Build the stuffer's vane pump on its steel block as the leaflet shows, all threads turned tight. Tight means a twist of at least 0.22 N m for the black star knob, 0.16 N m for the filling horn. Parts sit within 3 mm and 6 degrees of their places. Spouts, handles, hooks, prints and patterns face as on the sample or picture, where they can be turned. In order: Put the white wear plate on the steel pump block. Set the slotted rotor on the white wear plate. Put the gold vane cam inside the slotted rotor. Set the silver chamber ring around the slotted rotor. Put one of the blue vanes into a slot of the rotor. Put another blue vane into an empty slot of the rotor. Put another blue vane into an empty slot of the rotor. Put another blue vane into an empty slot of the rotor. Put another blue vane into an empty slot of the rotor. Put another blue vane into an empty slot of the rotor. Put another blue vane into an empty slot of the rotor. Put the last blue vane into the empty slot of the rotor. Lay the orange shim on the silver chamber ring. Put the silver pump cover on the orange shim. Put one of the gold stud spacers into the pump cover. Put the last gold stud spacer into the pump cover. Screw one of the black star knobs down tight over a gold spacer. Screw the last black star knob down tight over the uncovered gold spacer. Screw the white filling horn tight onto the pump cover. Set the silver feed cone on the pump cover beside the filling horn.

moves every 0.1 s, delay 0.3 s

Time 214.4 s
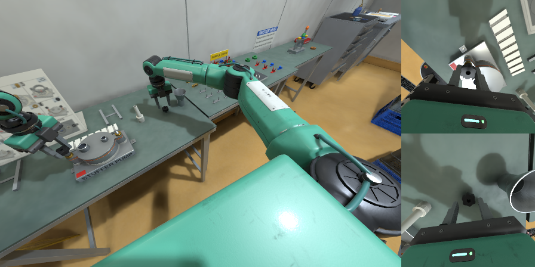C550 R451622399500600498589501546047e536562362 L380603313500600500520500598032e349557225

L501499500500561500500
L501499500500561500500
L501499500500562500500
L501499500500561500500
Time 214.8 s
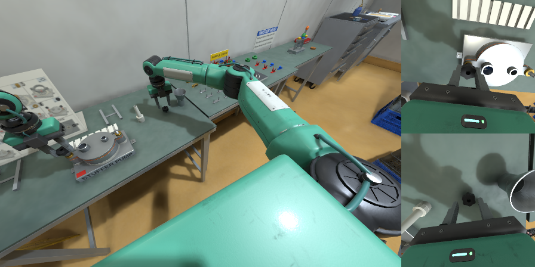C550 R451622399500600498589501546047e536562362 L380603313500600500588500548032e349556225

L501499500500561500500e500498502
L502499500500561500500
L502499500500561500500
L502499500500562500500
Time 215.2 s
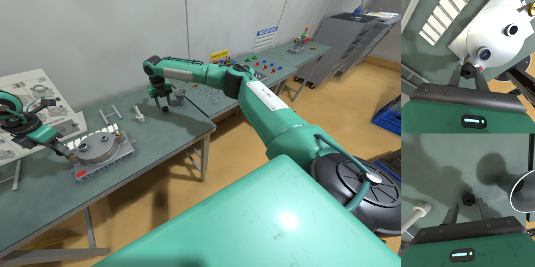C550 R451622399500600498589501546047e536562362 L380603313500600500593500463032e349557225

L502499500500562500500
L502499499500562500500
L502499499500562500500e500499501
L502499499500561500500
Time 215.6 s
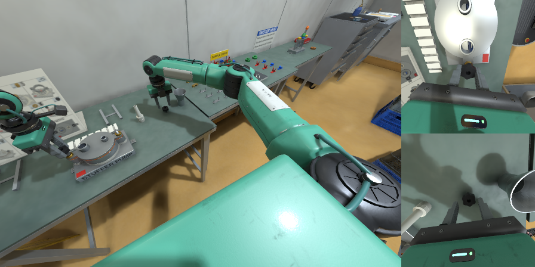C550 R451622399500600498589501546047e536562362 L380603313500600500531500405032e349557225

L502499499500562500500
L502499499500562500500
L502499499500561500500
L502499499500562500500e501499504
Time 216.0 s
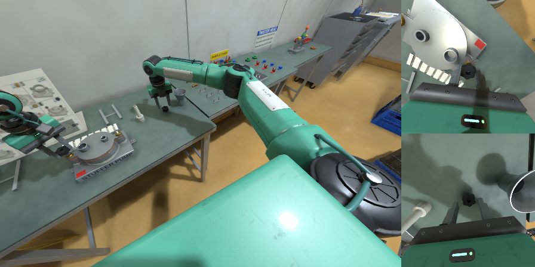C550 R451622399500600498589501546047e537562362 L380603313500600500447500415032e349557225

L502499499500551500500
L502499499500533500500
L501499499500517500500
hold
